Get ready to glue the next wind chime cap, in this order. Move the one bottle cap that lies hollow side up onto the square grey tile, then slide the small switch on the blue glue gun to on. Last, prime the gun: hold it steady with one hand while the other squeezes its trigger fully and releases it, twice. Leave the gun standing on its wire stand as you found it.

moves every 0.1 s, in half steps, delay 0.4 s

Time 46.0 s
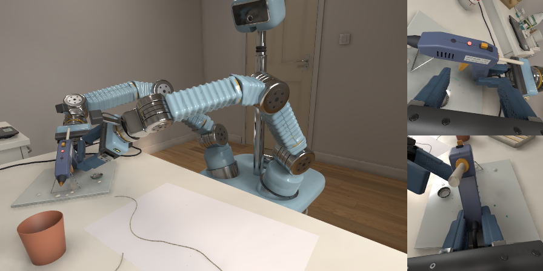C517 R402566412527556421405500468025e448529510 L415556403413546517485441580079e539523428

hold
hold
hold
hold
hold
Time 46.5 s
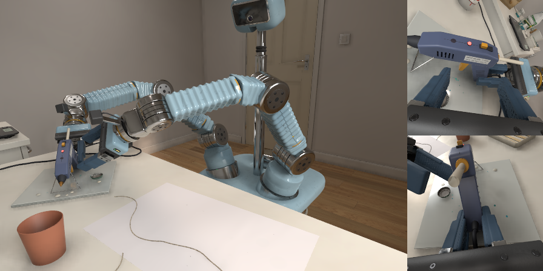C517 R402566412527556421405500468025e448529510 L415556403413546517485441580079e539523428

hold
hold
hold
hold
hold
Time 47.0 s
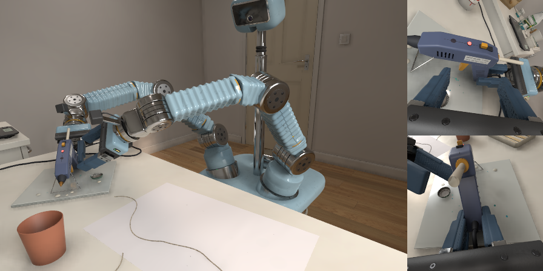C517 R402566412527556421405500468025e448529510 L415556403413546517485441580079e539523428

hold
hold
hold
hold
hold
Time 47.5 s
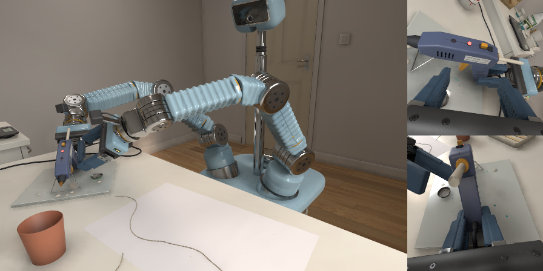C517 R402566412527556421405500468025e448529510 L415556403413546517485441580079e539523428

hold
hold
hold
hold
hold
